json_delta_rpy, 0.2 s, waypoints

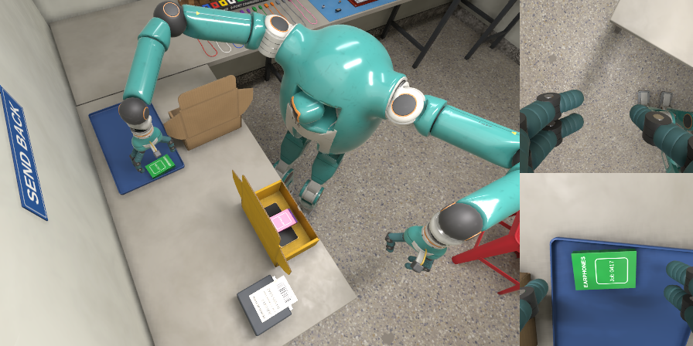R 546 -342 102, 0 -1 -100, 97 -26 1, 103, tips 0 -60 146, 12 59 147, -12 59 146. L 393 432 191, 6 0 -100, -1 -100 0, 40, tips 0 29 145, 12 -28 147, -12 -28 146. Base. Camera 782 209 956, -41 -25 -88, -59 81 5

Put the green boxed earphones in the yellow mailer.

{"right": {"position": {"x": -5.9, "y": -12.8, "z": -38.7}, "rotation": {"roll": -0.1, "pitch": 0.0, "yaw": 0.1}, "thumb": {"thumb_x": 0.0, "thumb_y": 0.3, "thumb_z": -0.1}, "index": {"index_x": 0.0, "index_y": -1.0, "index_z": 0.0}, "middle": {"middle_x": 0.0, "middle_y": 0.1, "middle_z": -0.1}}, "left": {"position": {"x": -0.5, "y": 0.4, "z": -0.2}, "rotation": {"roll": 0.3, "pitch": -0.1, "yaw": 0.0}, "thumb": {"thumb_x": 0.0, "thumb_y": 0.1, "thumb_z": 0.0}, "index": {"index_x": 0.0, "index_y": -0.1, "index_z": -0.1}, "middle": {"middle_x": 0.0, "middle_y": -0.1, "middle_z": -0.1}}, "base": {"forward": 0.3, "left": -0.4, "turn_left": 0.0}}
